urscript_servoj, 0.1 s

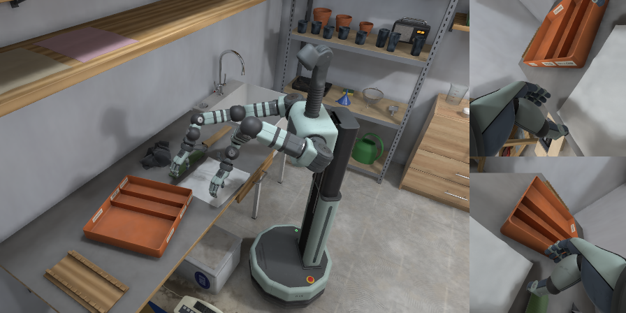R joints 74 13 121 49 60 18 -117, 651 -43 941, 2 -1 -100, 71 70 1, 60, tips 12 3 104, 18 76 106, 3 76 105, -11 76 102. L joints 115 -11 45 100 71 0 58, 476 84 925, -3 3 -100, -69 -72 0, 60, tips 12 -3 105, 18 -75 105, 3 -76 105, -11 -76 102. Torso joints 785. Base. Camera 519 1221 2039, -8 -78 -62, -100 8 3
servoj([1.2875, 0.2221, 2.1057, 0.8491, 1.0539, 0.3110, -2.0492]) # right
rq_move(66) # right
set_thumb([0.012, 0.003, 0.104]) # right
set_index([0.018, 0.076, 0.106]) # right
set_middle([0.003, 0.076, 0.105]) # right
set_ring([-0.011, 0.076, 0.102]) # right
servoj([2.0092, -0.1834, 0.7806, 1.7402, 1.2456, -0.0084, 1.0182]) # left
rq_move(66) # left
set_thumb([0.012, -0.003, 0.105]) # left
set_index([0.018, -0.075, 0.105]) # left
set_middle([0.003, -0.076, 0.105]) # left
set_ring([-0.011, -0.076, 0.102]) # left
set_torso([0.785])
set_base([0.000, 0.000, 0.0000])

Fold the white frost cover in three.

servoj([1.2635, 0.2098, 2.0792, 0.8255, 1.0055, 0.2972, -2.0707]) # right
rq_move(64) # right
set_thumb([0.013, 0.003, 0.104]) # right
set_index([0.018, 0.075, 0.106]) # right
set_middle([0.003, 0.075, 0.105]) # right
servoj([1.9769, -0.1853, 0.7572, 1.7395, 1.2320, 0.0222, 1.0329]) # left
rq_move(65) # left
set_index([0.018, -0.076, 0.105]) # left
set_base([0.000, 0.000, 0.0003])
